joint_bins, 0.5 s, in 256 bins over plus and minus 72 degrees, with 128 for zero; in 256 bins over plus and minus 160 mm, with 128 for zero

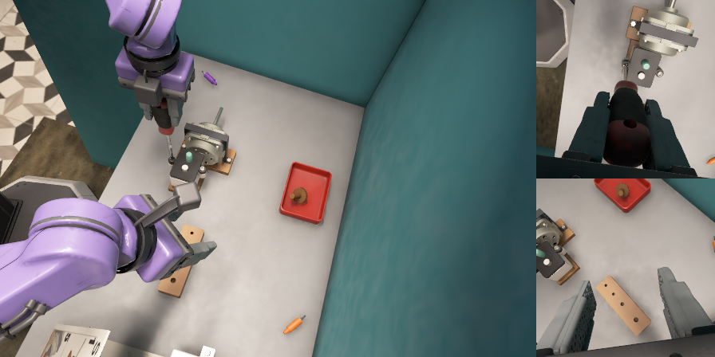R joints 105 61 85 101 81 72 -24, 592 -209 228, 42 41 -81, 70 -72 0, 60. L joints 124 6 65 74 -22 -99 -10, 521 -16 229, 1 1 -100, 99 -13 1, 32. Torso joints 748. Camera 640 -404 788, 9 46 -88, 99 6 13

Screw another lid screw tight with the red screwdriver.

128 128 128 128 128 128 128 163 126 129 131 128 126 125 109 3 128
